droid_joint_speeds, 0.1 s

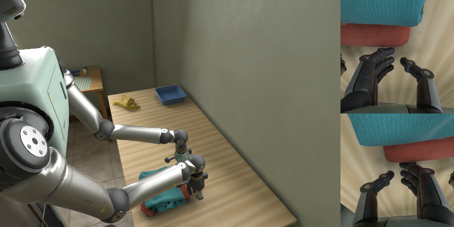R joints 19 -6 -15 67 1 -81 -74, 583 -85 33, 10 3 -99, 0 100 3, 13, tips 0 -16 144, 23 15 146, 0 15 147, -23 15 147. L joints 20 -6 -17 65 -3 -81 -69, 582 71 33, 9 -3 -100, -1 100 -3, 12, tips 0 16 145, 23 -14 147, 0 -14 146, -23 -14 146. Torso joints 916. Base. Camera 268 -572 897, 28 77 -57, 94 -34 0

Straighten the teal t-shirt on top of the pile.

[0.07, -0.01, 0.03, -0.05, -0.02, -0.03, -0.01, 0.89, 0.000, 0.000, 0.000, 0.000, 0.000, 0.000, 0.000, 0.000, 0.000, 0.000, 0.000, 0.000, 0.07, -0.02, 0.02, -0.05, -0.01, -0.02, 0.00, 0.90, 0.000, 0.000, 0.000, 0.000, 0.000, 0.000, 0.000, 0.000, 0.000, 0.000, 0.000, 0.000, 0.001, 0.000, 0.000, 0.00]
